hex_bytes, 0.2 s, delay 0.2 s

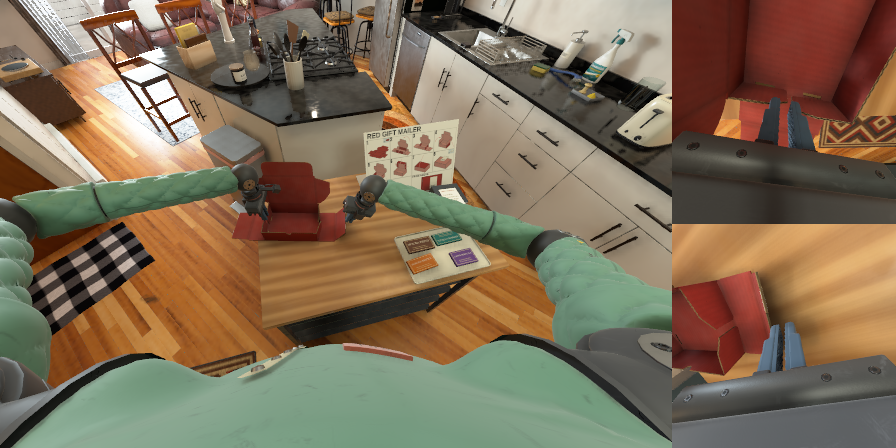R 53 718 532, -32 94 11, 95 32 2, 5. L -286 713 547, 6 100 2, -2 2 -100, 12. Base. Head -3 54. Camera 779, 0 82 58, 100 0 0

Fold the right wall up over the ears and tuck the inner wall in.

7FC77180D8938587C7A2E800800800800800800E18800800800800800
